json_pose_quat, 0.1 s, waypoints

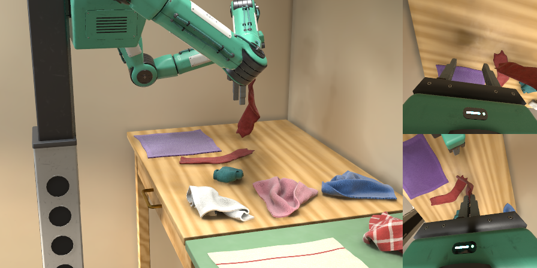R 549 142 458, 19 16 -97, 96 -21 16, 4. L 573 322 303, 0 0 -100, 0 -100 0, 64. Base. Camera -136 -1748 846, 25 92 -30, 97 -26 0
{"right": {"position": [0.549, 0.142, 0.458], "rotation": [0.001, -0.768, -0.628, -0.126], "gripper": 0.004}, "left": {"position": [0.573, 0.322, 0.303], "rotation": [0.000, 1.000, 0.002, 0.001], "gripper": 0.064}, "base": [0.000, 0.000, 0.000]}

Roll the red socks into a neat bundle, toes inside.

{"right": {"position": [0.580, 0.138, 0.481], "rotation": [-0.001, -0.758, -0.637, -0.142], "gripper": 0.003}}
